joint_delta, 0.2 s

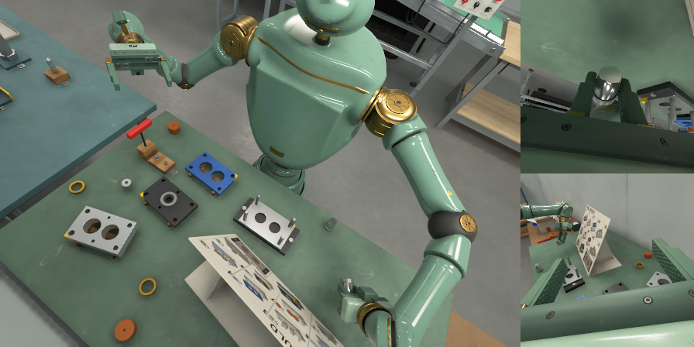R joints 12 39 40 126 -94 93 -64, 392 -309 338, 53 84 -7, 84 -52 12, 110. L joints 81 56 -79 69 -130 141 -11, 442 393 90, -50 -26 -83, 47 -88 0, 29. Torso joints 321. Base. Camera 726 177 798, -52 -20 -83, -54 83 14

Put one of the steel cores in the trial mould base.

R496499507499503504496500 L500503503510500501507471 B494490513
